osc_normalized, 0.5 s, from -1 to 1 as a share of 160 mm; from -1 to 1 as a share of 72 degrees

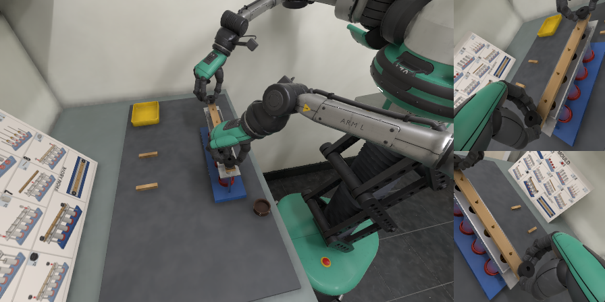R 535 -229 160, 0 0 -100, 91 42 0, 23, tips 13 29 124, 24 66 125, 6 67 125, -10 42 57, -22 41 51. L 537 51 161, 0 1 -100, -82 58 1, 23, tips 16 -28 124, 23 -66 125, 6 -66 124, -10 -41 57, -21 -41 52. Base. Camera 619 401 551, -15 -69 -71, -98 21 0

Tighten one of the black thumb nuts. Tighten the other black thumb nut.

[0.002, 0.000, 0.003, 0.004, 0.002, -0.660, 0.83, 0.000, 0.000, 0.000, 0.000, -0.006, -0.002, 0.001, -0.008, 0.003, 0.000, 0.000, 0.000, 0.000, 0.000, 0.000, -0.002, 0.000, 0.005, 0.002, 0.003, -0.662, 0.83, 0.000, 0.000, 0.000, 0.000, 0.000, 0.000, 0.000, 0.000, 0.000, 0.000, 0.000, 0.000, 0.000, 0.000, 0.000, 0.000, 0.000, 0.000]
